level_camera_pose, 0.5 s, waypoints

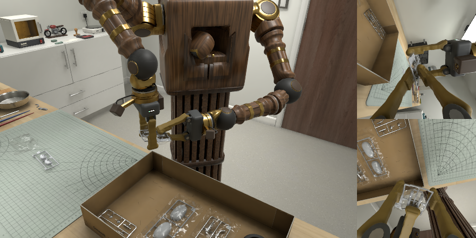R -85 393 593, 0 100 0, -43 0 90, 55. L -49 391 612, -92 0 -39, 4 -100 -9, 5. Camera 538, 0 49 87, 100 0 0
R479598398500600500457500590055 L488598403408500461504400491005

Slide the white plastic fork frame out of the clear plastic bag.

R481598398500600500457500590073 L488597403408500461504400491000
